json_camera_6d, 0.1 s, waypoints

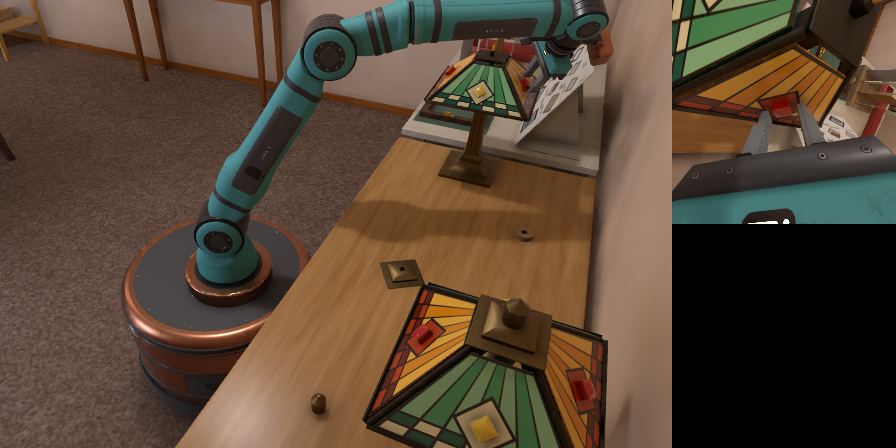R 496 -363 1296, -16 38 91, -15 -92 36, 37. Base. Camera 809, 1 -78 -62
{"arm": {"position": [0.496, -0.363, 1.296], "rotation": [-0.976, 0.085, -0.202, -0.154, -0.920, 0.359], "gripper": 0.037}, "base": [0.000, 0.000, 0.000]}

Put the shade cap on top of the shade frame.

{"arm": {"position": [0.496, -0.364, 1.289], "rotation": [-0.976, 0.079, -0.201, -0.149, -0.919, 0.365], "gripper": 0.037}, "base": [0.000, 0.000, 0.000]}
